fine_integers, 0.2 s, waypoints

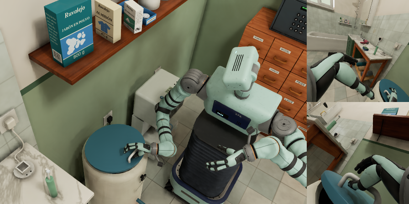R 505 -331 713, 59 -56 -58, 21 -59 78, 32, tips 13 17 105, 18 61 105, 3 61 105. L 485 44 1046, -1 -84 -55, -100 -1 3, 81, tips 13 10 103, 18 -89 104, 3 -89 105. Camera 1175 107 1984, -60 -31 -73, -56 82 11
50473,-33061,71345,21818,5852,6061,3226,1268,1658,10454,1773,6143,10537,346,6145,10550,48511,4400,104610,16355,-15924,8525,8060,1271,1026,10333,1784,-8898,10428,341,-8947,10526

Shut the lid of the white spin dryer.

50430,-32669,69503,21946,5613,5956,3191,1238,1626,10449,1770,6148,10535,348,6149,10546,48518,4379,104580,16349,-15922,8520,8060,1269,1025,10334,1784,-8896,10429,342,-8945,10527
